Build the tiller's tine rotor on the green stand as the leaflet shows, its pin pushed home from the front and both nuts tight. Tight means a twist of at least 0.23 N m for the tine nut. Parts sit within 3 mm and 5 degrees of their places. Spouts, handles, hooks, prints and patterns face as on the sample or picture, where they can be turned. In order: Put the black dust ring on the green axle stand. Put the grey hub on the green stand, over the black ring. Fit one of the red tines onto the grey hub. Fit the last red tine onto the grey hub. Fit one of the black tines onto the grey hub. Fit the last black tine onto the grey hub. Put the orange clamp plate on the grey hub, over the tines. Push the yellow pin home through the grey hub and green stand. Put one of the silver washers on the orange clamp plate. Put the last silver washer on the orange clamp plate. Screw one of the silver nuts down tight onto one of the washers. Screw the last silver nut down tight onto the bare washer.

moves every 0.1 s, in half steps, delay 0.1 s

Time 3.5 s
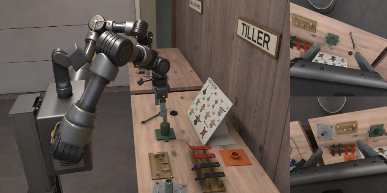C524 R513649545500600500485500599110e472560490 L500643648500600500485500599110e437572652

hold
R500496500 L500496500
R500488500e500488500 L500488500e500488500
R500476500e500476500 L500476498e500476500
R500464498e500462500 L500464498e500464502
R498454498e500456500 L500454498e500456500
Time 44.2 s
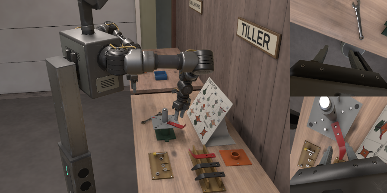C524 R546701616489598513581502559041e564596555 L477696713500600500520500402064e439596749

R542488406487596497500e499490414
R538504408489602496500e494506422
R537510413493602493500e491508426
R536514415494604493500
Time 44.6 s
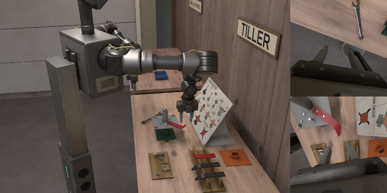C524 R553699599497599510600503503047e563595543 L477696713500600500520500402064e439596749

R536518415496602493500
R538520415500602492500
R538526415504602489500
R537534413506600489500e477522435
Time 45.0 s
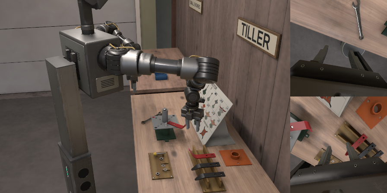C524 R561703580509599505571497430047e559599524 L477696713500600500520500402064e439596749

R538544415508594488500e477520439
R534556426508580490500
R523564442509562492500
R514560469505536495500
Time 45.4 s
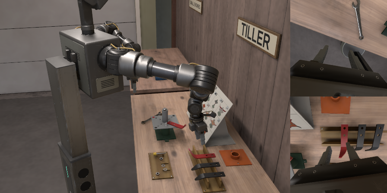C524 R567711565518598502522498402047e555603516 L477696713500600500520500402064e439596749

R505548487
R502528500
hold
R498500500
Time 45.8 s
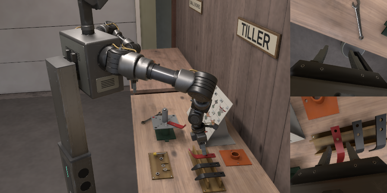C524 R569721560520598501506500400047e554609515 L477696713500600500520500402064e439596749

hold
hold
R500500500
R500502500
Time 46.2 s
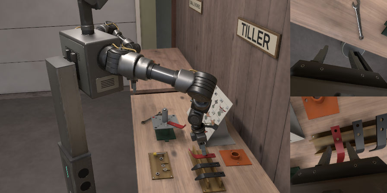C524 R569721560521598501506500400047e554609515 L477696713500600500520500402064e439596749

R500516502
R500532502
R502538500
R500532500
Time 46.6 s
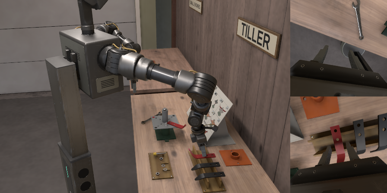C524 R569726561520598501506500400047e554612517 L477696713500600500520500402064e439596749

R500518500
hold
hold
R500498500500500498474
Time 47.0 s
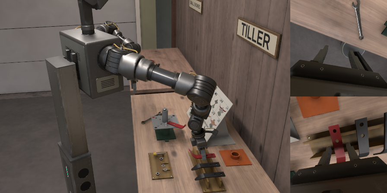C524 R569729560520598501506500400047e554614518 L477696713500600500520500402064e439596749

hold
R500500500
hold
hold
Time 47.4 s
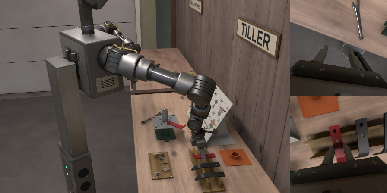C524 R569729560521598501506499400030e554614518 L477696713500600500520500402064e439596749

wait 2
R498480500
R497458505
R491432516502504500500e505460493
R478416533500506502500
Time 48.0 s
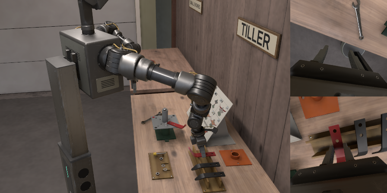C524 R569725561521598501506499400030e554612516 L477696713500600500520500402064e439596749

R460410561500510502500
R444418585500514500500
R435430601500518500500e536476615
R432440606498522500500e537478641
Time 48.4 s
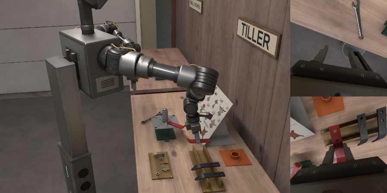C524 R562709572521598501499501400030e557604522 L477696713500600500520500402064e439596749

R430448608498524500500e529478659
R426452609498524500500e514468677
R424454609500526500500e495452687
R424452609500528500500e481436688
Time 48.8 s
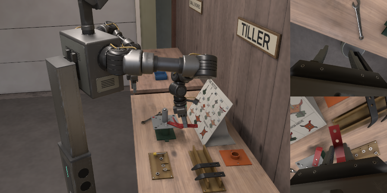C524 R547696596521598496482500402030e563596562 L477696713500600500520500402064e439596749

R426452609500528500500e462440673 L498500500
R426452609500528500500e444432663
R426454607500528500500e439440639
R428456607500528500500e430450625
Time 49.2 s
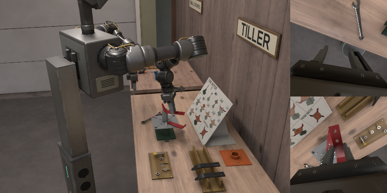C524 R534688616520598493465500406030e557586588 L477696713500600500520500402064e439596749

R426464607500526502500e423454612
R424478609500526502500e416468607
R428512605500524500500
R434548597502522500500
